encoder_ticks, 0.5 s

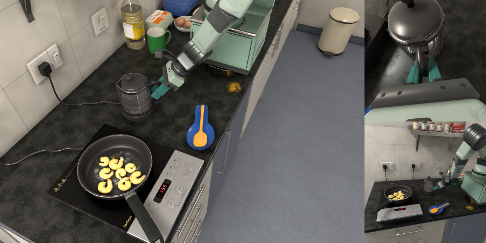R joints -32 60 -29 140 29 -32 -131, 356 -139 987, 37 -55 -75, -83 -55 0, 20. Camera 1011 296 1713, -59 -30 -75, -44 90 -1
1681,2731,1714,3646,2382,1685,553,20

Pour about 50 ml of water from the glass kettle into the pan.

1648,2643,1660,3680,2387,1735,501,0
